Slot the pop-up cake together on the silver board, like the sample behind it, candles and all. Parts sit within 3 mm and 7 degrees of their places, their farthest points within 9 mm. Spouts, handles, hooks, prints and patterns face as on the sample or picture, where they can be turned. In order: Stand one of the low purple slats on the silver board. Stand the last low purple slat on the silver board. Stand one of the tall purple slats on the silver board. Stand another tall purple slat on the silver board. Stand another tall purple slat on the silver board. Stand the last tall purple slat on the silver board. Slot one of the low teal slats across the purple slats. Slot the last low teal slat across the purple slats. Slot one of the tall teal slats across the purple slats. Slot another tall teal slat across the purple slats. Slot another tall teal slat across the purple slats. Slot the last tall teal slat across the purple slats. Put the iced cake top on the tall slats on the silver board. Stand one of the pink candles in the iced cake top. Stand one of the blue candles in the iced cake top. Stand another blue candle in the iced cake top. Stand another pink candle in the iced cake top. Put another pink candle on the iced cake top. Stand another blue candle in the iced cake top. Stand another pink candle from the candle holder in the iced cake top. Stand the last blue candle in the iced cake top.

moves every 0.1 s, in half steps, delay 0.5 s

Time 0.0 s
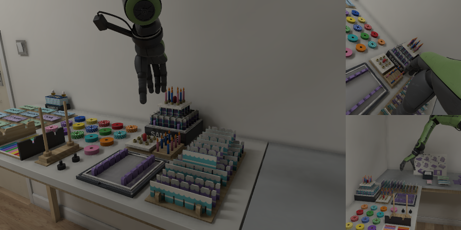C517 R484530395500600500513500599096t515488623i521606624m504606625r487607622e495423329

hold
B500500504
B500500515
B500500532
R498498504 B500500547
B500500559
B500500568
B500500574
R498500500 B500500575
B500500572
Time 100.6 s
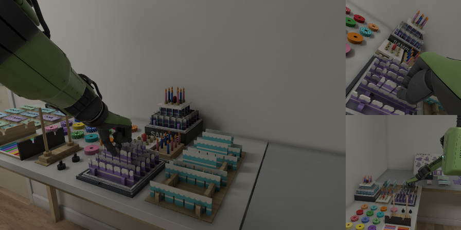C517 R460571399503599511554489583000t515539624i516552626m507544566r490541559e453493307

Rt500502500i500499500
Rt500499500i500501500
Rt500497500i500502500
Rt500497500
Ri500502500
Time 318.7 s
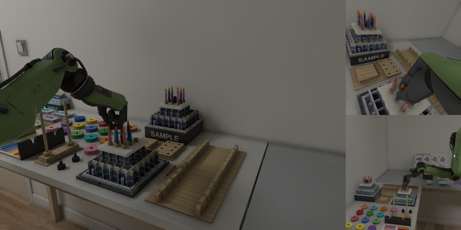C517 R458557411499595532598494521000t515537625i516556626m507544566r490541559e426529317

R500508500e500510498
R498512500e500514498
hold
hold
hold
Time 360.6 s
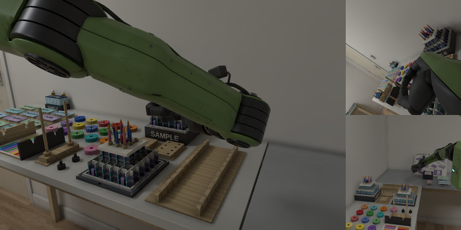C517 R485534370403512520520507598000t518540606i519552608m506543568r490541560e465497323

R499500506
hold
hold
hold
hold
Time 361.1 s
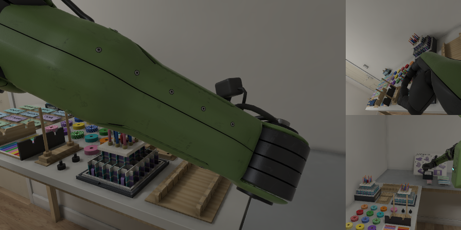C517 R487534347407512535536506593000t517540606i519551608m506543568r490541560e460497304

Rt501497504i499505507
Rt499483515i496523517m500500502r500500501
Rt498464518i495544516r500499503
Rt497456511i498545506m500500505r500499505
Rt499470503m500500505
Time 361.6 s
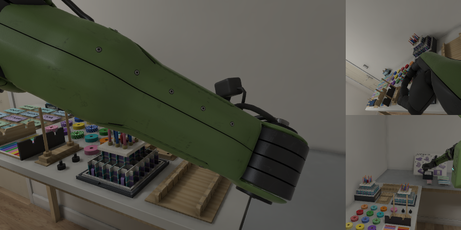C517 R487534347407512535536507593000t517540606i519551608m506543568r490541560e460497304

Rt500485498i501512497
Rt500494498i500503499r500500501
hold
hold
Rt500499500
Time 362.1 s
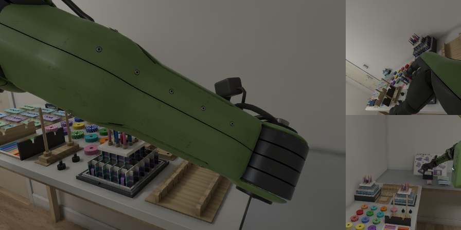C517 R487534348407512535535507593058t515498625i515600625m506543572r490540564e460497304

hold
hold
hold
hold
hold
hold
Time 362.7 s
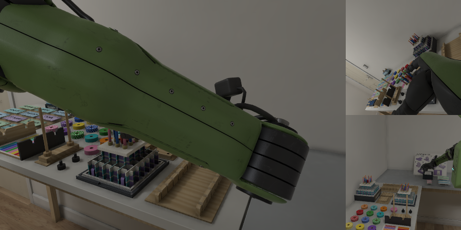C517 R487534348407512535535507593071t515488623i515606623m506543575r490540566e460497304

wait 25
R504500529498498488500t500507501i500486502
R509498558497496475500t500511501i500482502
R506498575494492469500t500512501i500485501
R504502579494492467500t500512500i500488500
R500506581494490465500t500512500i500489500
R496508578495490463500t500512500i500495500
R492512576497488463500t500506500
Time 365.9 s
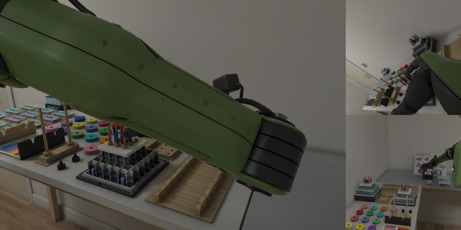C517 R488534351407517534535505594062t515492624i515597625m506543575r490540566e461496305

R488514575496488465500t500508500i500491499m500500499r500500499
R483516570496486465500t500501500i500497500r500500501
R479518568496486467500t500503500r500500501
R474522563496484467500
R470522561496484467500m500500501
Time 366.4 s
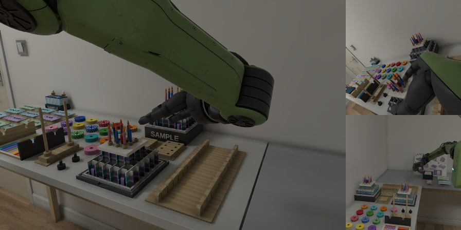C517 R488536371414546524527500596035t515511624i515580625m506543575r490540566e466484311

R467524556496482467500r500500499
R465526552498482469500
R466524542498482471500
R470520532499486478500
R482512518500492488500
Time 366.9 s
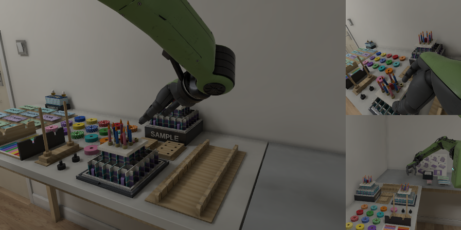C517 R483542388430570511512497599029t515516624i515577625m506543574r490540567e469473320

hold
hold
hold
R495514507501504494500
R488528515499506490500
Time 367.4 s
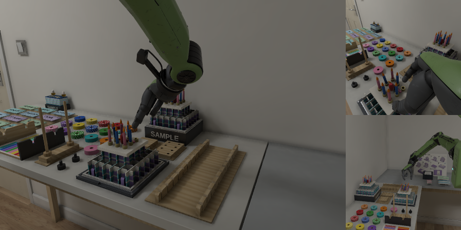C517 R475549399448585500497498600029t515516624i515577625m506543575r490540566e470464330

R482536516498508486500
R482538514498510484500
R480538512498510484500
R477538507498508486500
R481530504497506490500
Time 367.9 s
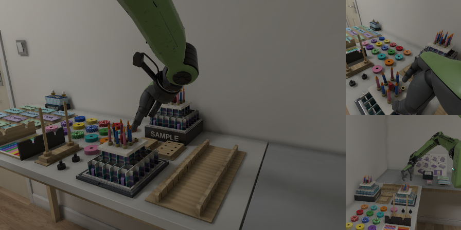C517 R475551400450587501498498600029t515516624i515577625m506543575r490540566e470464331

R486522500499506492500
R492512501
hold
R500500500
hold
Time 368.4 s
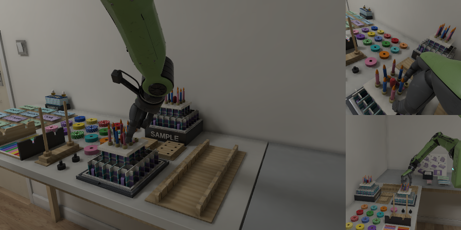C517 R470561402462593502506500600029t515516624i515577625m506543575r490540566e470464331

hold
R500504500
R500508500
R500508500
hold
hold
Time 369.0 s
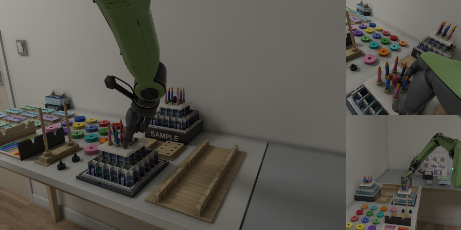C517 R469563402465594503508500600029t515516624i515577625m506543575r490540566e470465331

hold
hold
R500502500
hold
hold
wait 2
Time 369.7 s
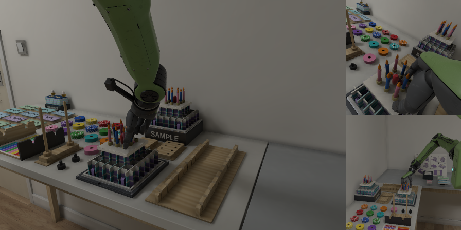C517 R469564402465594503508500600029t515516624i515577625m506543575r490540566e470466331

hold
hold
Ri500501500
hold
hold
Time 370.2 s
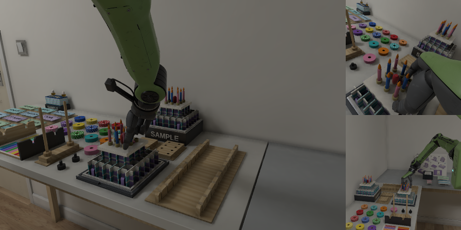C517 R469564402465593503508500600029t515516624i515577625m506543575r490540566e470467331

hold
Ri499500500
R498502500
hold
hold
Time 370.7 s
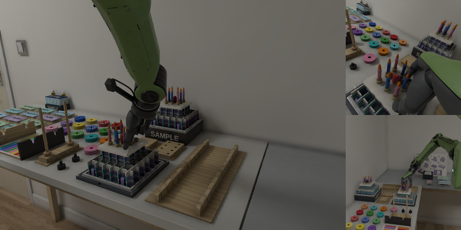C517 R469564402465594503508500600029t515516624i515577625m506543575r490540566e470467331

hold
hold
hold
Ri501499500
hold
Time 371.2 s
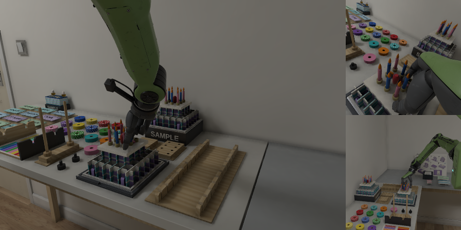C517 R469565402465594503508500600029t515516624i514578625m506543575r490540566e470467331

hold
hold
hold
hold
hold
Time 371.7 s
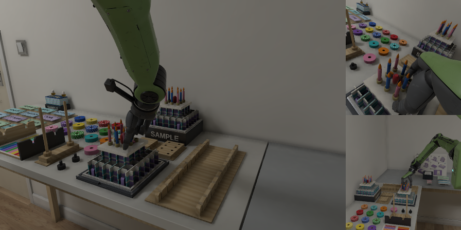C517 R469565402465594503508500600029t515516624i515577625m506543575r490540566e470467331

hold
hold
R500500502
Ri499500500
hold
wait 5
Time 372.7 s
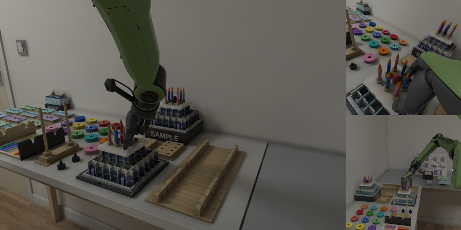C517 R469565402465594503508500600029t515516624i515577625m506543575r490540566e470467331

hold
hold
hold
Ri501501500
hold
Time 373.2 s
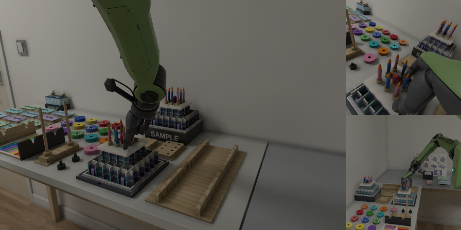C517 R469565402465594503508500600029t515516624i515577625m506543575r490540566e470467331

hold
hold
hold
Ri500499500
hold
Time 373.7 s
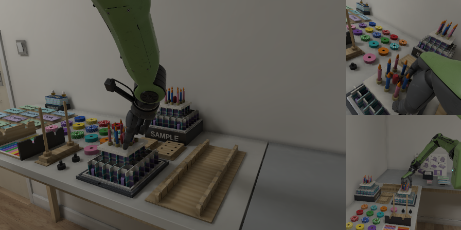C517 R469565402465594503508500600029t515516624i515577625m506543575r490540566e470467331

hold
Ri499500500
hold
hold
hold
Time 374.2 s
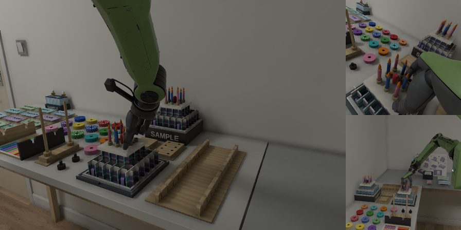C517 R469565402465594503508500600029t515516624i516578625m506543575r490540566e470467331

hold
hold
hold
hold
hold
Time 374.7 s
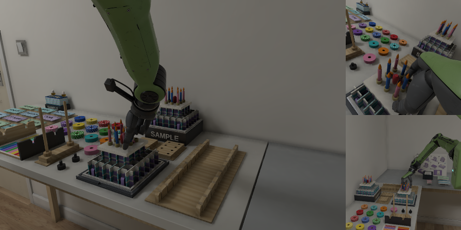C517 R469565402465594503508500600029t515516624i515577625m506543575r490540566e470467331

hold
hold
hold
R504502499
R506502497
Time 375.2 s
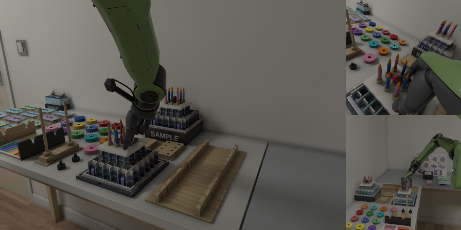C517 R469565402465594503508500600029t515516624i515577625m506543575r490540566e470467331

R509500495i501499500
R511500495
R511500493
R511502495i499500500
hold
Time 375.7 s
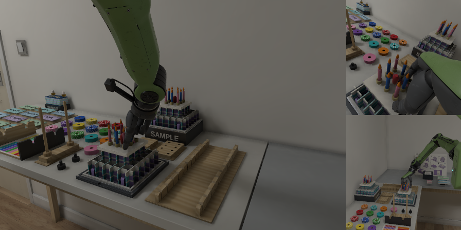C517 R469565402465594503508500600029t515516624i515577625m506543575r490540566e470467331

hold
Ri498499500
hold
hold
R504496501500498502500i498498500
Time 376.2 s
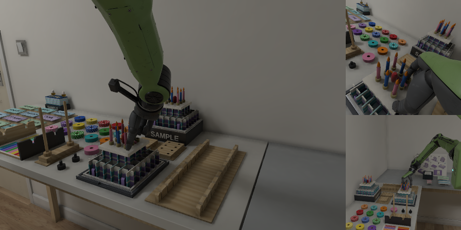C517 R471564401464593503507500600029t515516624i516578626m506543575r490540566e470467330

R504492501499498504500i498498499
R506496499i498498499
R506500497i500501500
hold
R500500500
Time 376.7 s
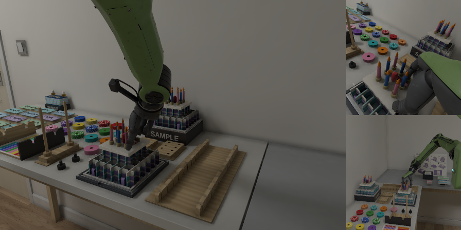C517 R471564401464593503507500600029t515516624i516578626m506543575r490540566e470467330

hold
hold
hold
R500500500
hold
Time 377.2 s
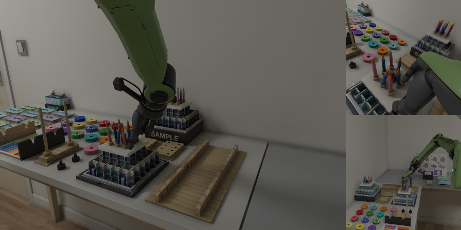C517 R472564401463593502506500600029t515516624i514577625m506543575r490540566e470467330

hold
hold
hold
hold
hold
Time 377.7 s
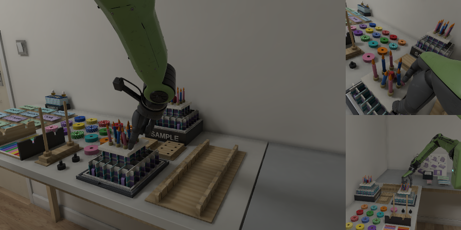C517 R472564401463593502506500600029t515516624i515577625m506543575r490540566e470467330

hold
hold
hold
R498500500
R496502499
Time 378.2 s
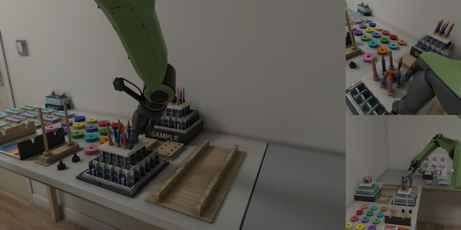C517 R472564401463593502506500600029t515516624i515577625m506543575r490540566e470467330

R496502499
hold
hold
R498500498500498502500
R499500496
R501502496
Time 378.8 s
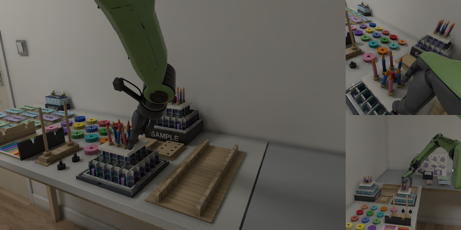C517 R472564400463593502506500600029t515516624i515577625m506543575r490540566e470467330

hold
hold
hold
Ri501499500
hold
hold
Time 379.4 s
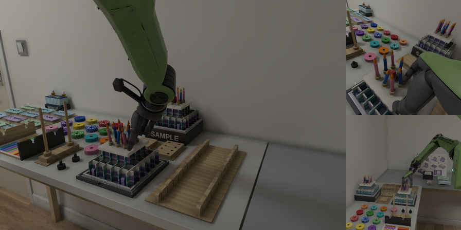C517 R472564400462592502506500600029t515516624i515577625m506543575r490540566e470468330

hold
hold
hold
hold
R498502500
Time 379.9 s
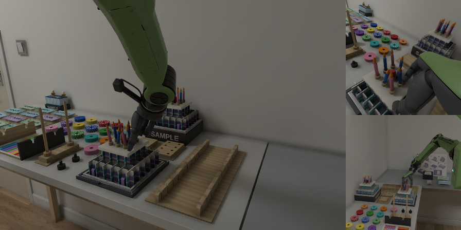C517 R472564400462593502506500600029t515516624i515577625m506543575r490540566e470468330

hold
hold
R500502500
Ri500499500
Ri499499500
hold
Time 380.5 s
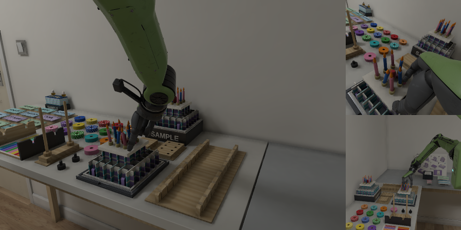C517 R472564400462593502506500600029t515516624i515577625m506543575r490540566e470468330

hold
hold
hold
hold
Ri500498500
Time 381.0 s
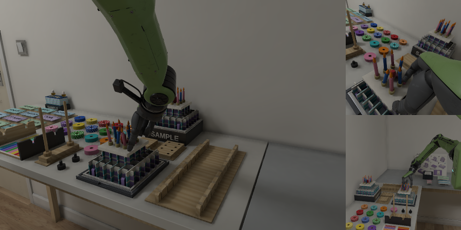C517 R472564400462592502506500600029t515516624i515578625m506543575r490540566e470468330

hold
R502500498
R504500499
R504500499
hold
Ri501499499
hold
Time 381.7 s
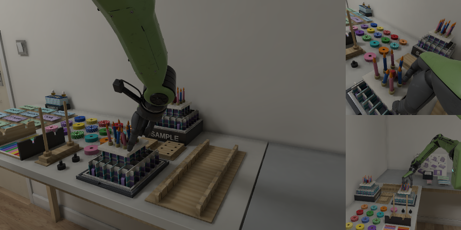C517 R472564400462592502506500600029t515516624i515577626m506543575r490540566e470468330

hold
hold
R500500500i500500501
Ri500501501
R500500500504500499500
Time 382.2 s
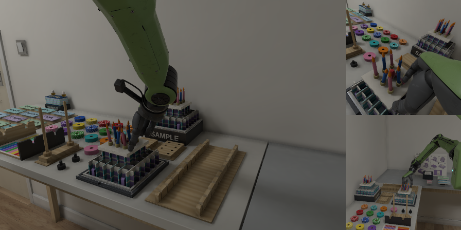C517 R473564399462592502506500600029t515516624i515576625m506543575r490540566e470468330

R502496500513496496500
R504494501521492493500
R504494501528490489500
R504496499530490486500
R502496498530490484500
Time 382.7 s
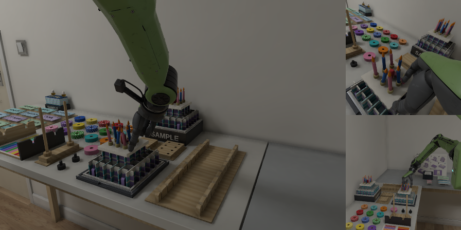C517 R473564399462592502506500600029t515516624i516577625m506543575r490540566e470468330

R502496498530490484500
R500496500532488486500
R500498500532488486500
R500498500530490486500
R498498500530490486500
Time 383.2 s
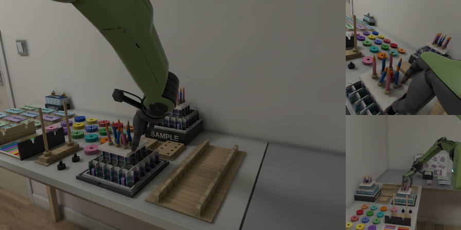C517 R474563400469593517498481598029t515516624i516577626m506543575r490540566e469476320

R494498499532490484500
R492500499528492487500
R496500499515496492500
R498500500
hold
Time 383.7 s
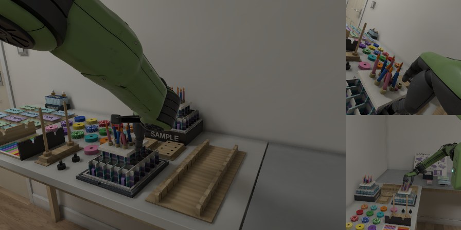C517 R475563401478589540485456588029t515516624i516577626m506543575r490540566e465489309

hold
R500502500
R500512500e500512500
R500526500e500526500
R500532500e500532500
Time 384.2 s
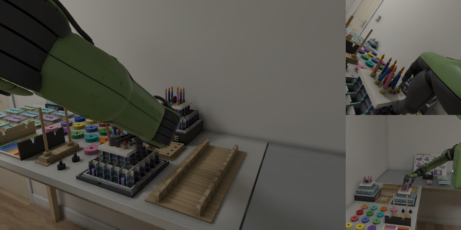C517 R474562401483582555475442578029t515516624i516577626m506543575r490540566e461498305

R500524500e500524500
hold
hold
hold
hold
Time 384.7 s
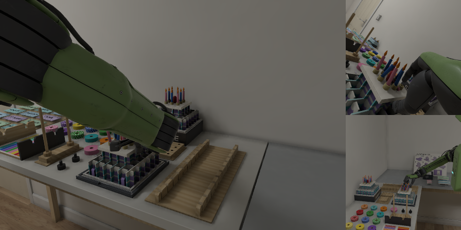C517 R474566401483582555475443578029t515516624i516577626m506543575r490540566e461500305

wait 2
R500504502e500506500
R500508502e500510500
hold
R500502500
hold
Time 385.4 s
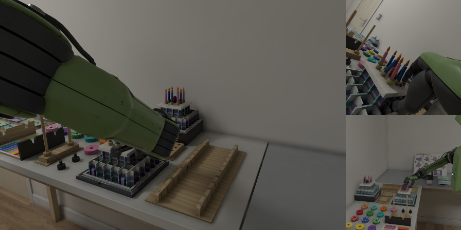C517 R474568401483582555475443578029t515516624i516577626m506543575r490540566e461503305

Ri499499500
Ri499498500
hold
R500500498500498502500
R501498494
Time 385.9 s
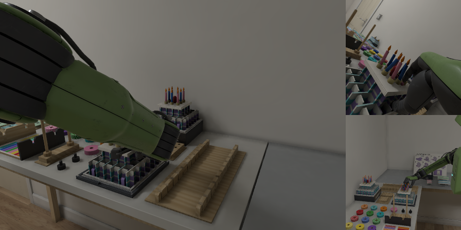C517 R474569401483582555475442578029t515516624i515578626m506543575r490540566e461504305

R501498496500498502500
hold
hold
Ri501500500
hold
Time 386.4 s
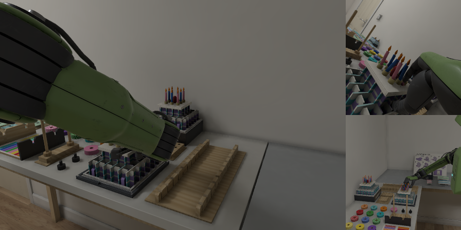C517 R474569401482582555475442578029t515516624i514578626m506543575r490540566e461504305

R500502500
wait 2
R500502500
hold
Ri499500500
hold
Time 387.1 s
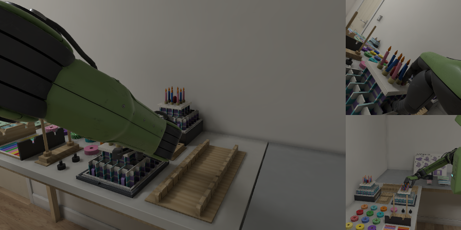C517 R474569401482582555475442578029t515516624i515577626m506543575r490540566e461504305

hold
hold
Ri500499499
hold
hold
hold
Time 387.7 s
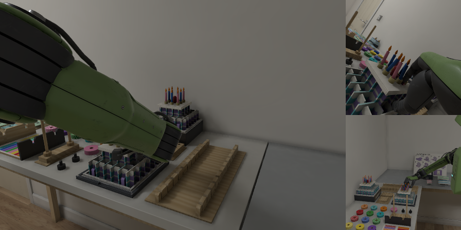C517 R474569400482582555475442578029t515516624i515578626m506543575r490540566e461504305

Ri501499500
hold
Ri501499501
hold
hold
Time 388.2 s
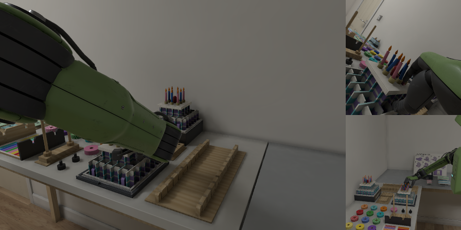C517 R474569400482582555475442578029t515516624i514577625m506543575r490540566e461504305

Ri500499500
hold
hold
hold
hold
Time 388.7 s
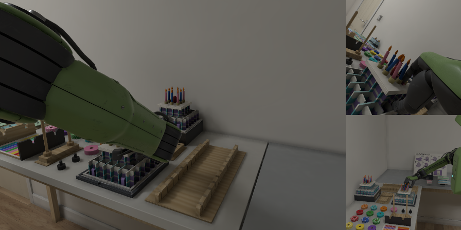C517 R474569400482582555475442578029t515516624i515577626m506543575r490540566e461504305

hold
hold
R500502500
hold
R500502502i500499500
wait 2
Ri500498499
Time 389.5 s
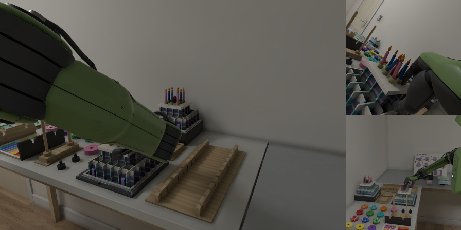C517 R474569400482582555475442578029t515516624i515577626m506543575r490540566e461504305

hold
hold
hold
hold
hold
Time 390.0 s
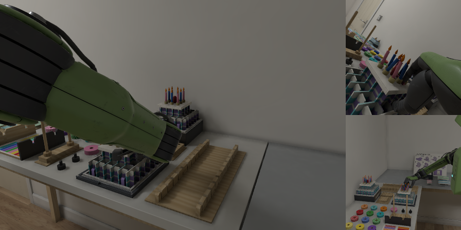C517 R474569401482582555475442578029t515516624i515578626m506543575r490540566e461505305

R502500498i500498501
R504502497
R506502497
R506502497
hold
hold
